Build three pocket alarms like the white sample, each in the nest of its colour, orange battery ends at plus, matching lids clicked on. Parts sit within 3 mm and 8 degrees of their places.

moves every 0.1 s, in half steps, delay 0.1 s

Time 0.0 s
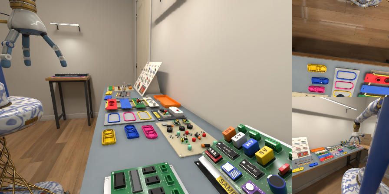C515 R412505363499600500512500599142t500418647i571541647m429541647e335426383

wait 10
R500500500500498500500t500506500i495497500m505497500
R500500500500496498500t500512500i490494500m510494500
R500500500500496498500t500511500i490494500m510494500
Rt500509499i491495499m509495499
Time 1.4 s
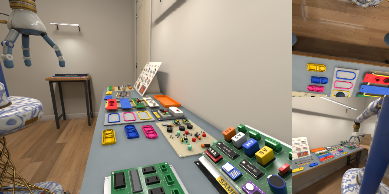C515 R412505363500600500510500600126t500429647i562535647m438535647e335426383

Rt500506500i491495500m509495500
Rt500505500i490495500m510495500
Rt500506500i490494500m510494500
Rt500507500i490494500m510494500
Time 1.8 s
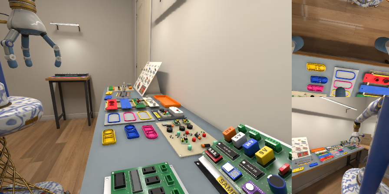C515 R412505363500600500510500600104t500436647i550529647m450529647e334426383

Rt500508500i490494500m510494500
Rt500508500i490494499m510494499 B501499501
Rt500508500i490494495m510494495 B504495503
Rt500508500i490494491m510494491 B510489507
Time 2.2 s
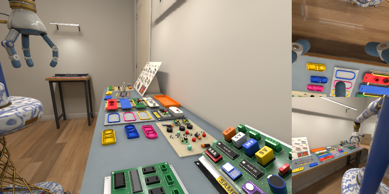C515 R412505362500600500509500600078t500446647i538522645m462522645e335426382

Rt500508500i495497494m505497494 B517482512
Rt500511496i496498495m503498495 B523475517
Rt500512491 B528469521
Rt500508495i497498497m503498497 B533464524
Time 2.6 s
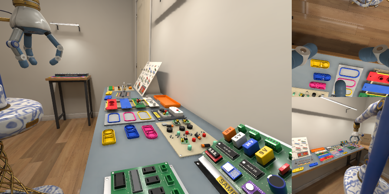C515 R421505356500600500505500600059t500460643i531518638m469518638e343426372

Rt500509500i488493494m512493494 B538459527
Rt500499501i501500500m500500499 B542455530
Rt500503496i501500500m500500501 B544453533
Rt500499496i506504503m494504503 B546451534
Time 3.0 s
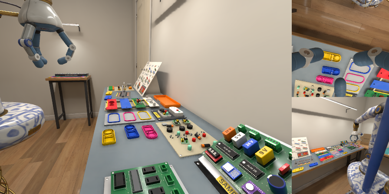C515 R440505344500600500496500600050t500464640i527516636m473516635e360426353

Rt500500496i503502501 B547450534
B547450534
B546451533
B544453532
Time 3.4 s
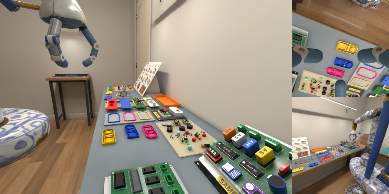C515 R461505333500600500485500599054t500465636i530517637m470518637e381426334

B541456530
B538460528
B533465524
B528470520
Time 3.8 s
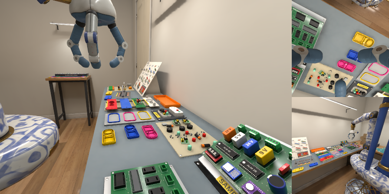C515 R480505326500600500477500597055t500465636i530517637m469518637e400426321

B522475516
B516482512
B510489507
hold
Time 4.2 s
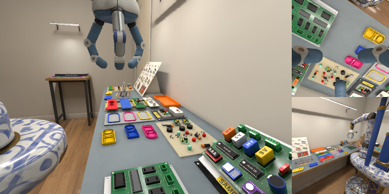C515 R489505324500600500473500596055t500465636i530517637m469518637e409426315

hold
hold
hold
hold
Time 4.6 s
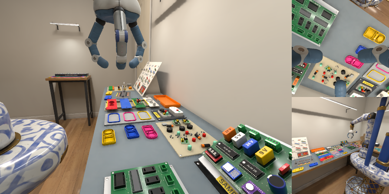C515 R489505324500600500473500596055t500465636i530517637m469518637e409426315

hold
R497500504
R488502520
R475506540
R461520559
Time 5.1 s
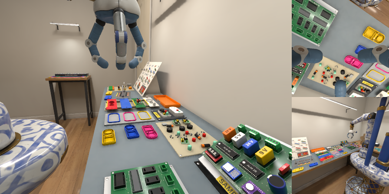C515 R487505327500600500473500596055t500465636i530517637m469518637e407426314

R452536574500498500500
R454556572
R460572563
R469586551502498500500
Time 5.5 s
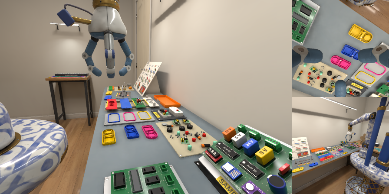C515 R477515341500600499473501596055t500465636i530517637m469518637e406426315

R478596538
R484600527
R488602520500498500500
R491604512
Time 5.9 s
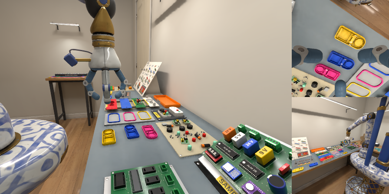C515 R473536349500600499471501596055t500465636i530517637m469518637e415426321

R496600507
R497580504
R498554502
R500526500
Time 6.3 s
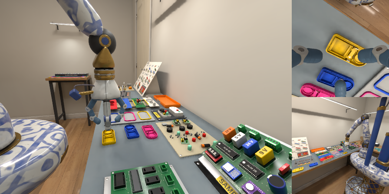C515 R471556351500600499471501596055t500465636i530517637m469518637e427430328

R500508498
hold
hold
R500516500502498500500
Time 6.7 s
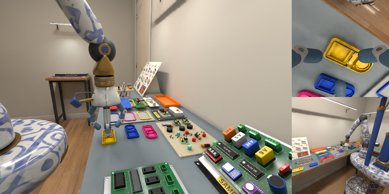C515 R471558350500600500471500596055t500465636i530517637m469518637e428430329

R500532500
R502540500
R500538500
R500528500
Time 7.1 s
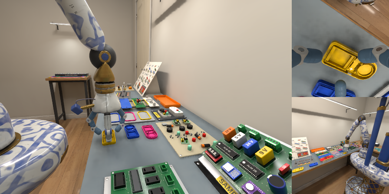C515 R472565351500600500470500595055t500465636i530517637m469518637e434433332

R500518500
hold
hold
Rt500502499i498499497m502498497
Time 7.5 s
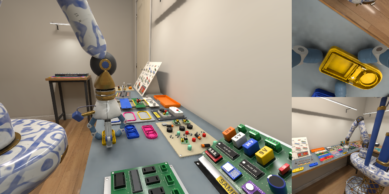C515 R472567351500600500470500595055t500465636i530517636m469518637e436433333

Rt500506497i496498497m504497496
R500502502t500506497i496498497
Rt500503498i501500500m500501500
Rt500499501i497499499m503499499
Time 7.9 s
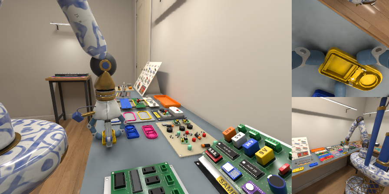C515 R471568351500600500470500595049t500469634i528516634m471516634e436434333

Rt500501501i494497498m506497498
hold
R500500500t500503498i494497497m506497497
R500502500t500503498
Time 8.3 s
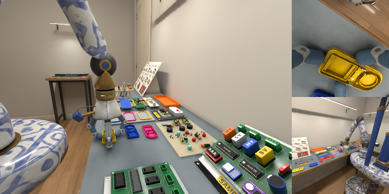C515 R471568351500600500470500595048t500468635i528515634m472515634e436434333

R500504500
R500504500
R500504500
R500500500
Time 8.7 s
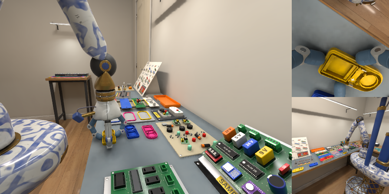C515 R472568351500600500470500595048t500468634i528515633m472515633e437434333

R500484500
R502464502
R512444521m506499498
R524436544500502500500
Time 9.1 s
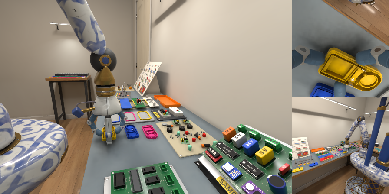C515 R473561353500600501470500595048t500468634i528515633m472515633e432431331

R535452567
R545472581500502502500
R549490588500502502500
R549498590500504500500
